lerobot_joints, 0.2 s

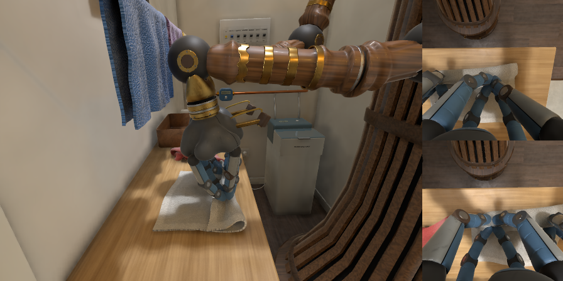R joints -35 19 2 70 7 -99 -11, 520 97 912, -22 0 -98, 69 71 -15, 13, tips 0 -17 176, 14 -1 175, -2 15 176, -15 2 176. L joints 7 5 -9 91 1 -107 -43, 517 228 922, -21 0 -98, -69 71 15, 2, tips 0 6 182, 13 1 181, -2 -15 181, -11 -3 181. Torso joints 667. Base. Camera 534 632 1202, 3 -93 -36, -100 -2 -3
{"right_j1.pos": -35.1, "right_j2.pos": 19.4, "right_j3.pos": 1.6, "right_j4.pos": 69.8, "right_j5.pos": 6.7, "right_j6.pos": -99.4, "right_j7.pos": -10.8, "right_grip.pos": 6, "right_thumb_x.pos": 0.0, "right_thumb_y.pos": -17.5, "right_thumb_z.pos": 176.2, "right_index_x.pos": 14.2, "right_index_y.pos": -1.5, "right_index_z.pos": 175.4, "right_middle_x.pos": -1.7, "right_middle_y.pos": 14.7, "right_middle_z.pos": 175.9, "right_ring_x.pos": -15.1, "right_ring_y.pos": 1.6, "right_ring_z.pos": 175.7, "left_j1.pos": 6.7, "left_j2.pos": 4.6, "left_j3.pos": -9.0, "left_j4.pos": 91.0, "left_j5.pos": 1.4, "left_j6.pos": -107.4, "left_j7.pos": -42.5, "left_grip.pos": 1, "left_thumb_x.pos": 0.0, "left_thumb_y.pos": 6.0, "left_thumb_z.pos": 182.0, "left_index_x.pos": 12.9, "left_index_y.pos": 0.6, "left_index_z.pos": 180.7, "left_middle_x.pos": -1.8, "left_middle_y.pos": -15.2, "left_middle_z.pos": 181.2, "left_ring_x.pos": -11.0, "left_ring_y.pos": -3.0, "left_ring_z.pos": 181.4, "t1.pos": 667.5, "forward.pos": 0.0, "left.pos": 0.0, "turn_left.pos": 0.0}

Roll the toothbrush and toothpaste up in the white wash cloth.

{"right_j1.pos": -35.9, "right_j2.pos": 16.3, "right_j3.pos": 0.8, "right_j4.pos": 74.4, "right_j5.pos": 5.2, "right_j6.pos": -97.6, "right_j7.pos": -9.4, "right_grip.pos": 0, "right_thumb_x.pos": 0.0, "right_thumb_y.pos": -14.0, "right_thumb_z.pos": 174.4, "right_index_x.pos": 9.6, "right_index_y.pos": -0.3, "right_index_z.pos": 173.2, "right_middle_x.pos": 0.4, "right_middle_y.pos": 9.6, "right_middle_z.pos": 173.4, "right_ring_x.pos": -9.5, "right_ring_y.pos": 0.0, "right_ring_z.pos": 172.7, "left_j1.pos": 6.8, "left_j2.pos": 2.4, "left_j3.pos": -9.0, "left_j4.pos": 93.7, "left_j5.pos": 0.6, "left_j6.pos": -105.3, "left_j7.pos": -42.7, "left_grip.pos": 0, "left_thumb_x.pos": 0.0, "left_thumb_y.pos": -7.7, "left_thumb_z.pos": 175.1, "left_index_x.pos": -3.9, "left_index_y.pos": -0.1, "left_index_z.pos": 171.6, "left_middle_x.pos": 0.2, "left_middle_y.pos": 2.9, "left_middle_z.pos": 171.2, "left_ring_x.pos": 6.8, "left_ring_y.pos": 0.1, "left_ring_z.pos": 171.5, "t1.pos": 667.5, "forward.pos": 0.2, "left.pos": 0.0, "turn_left.pos": 0.0}
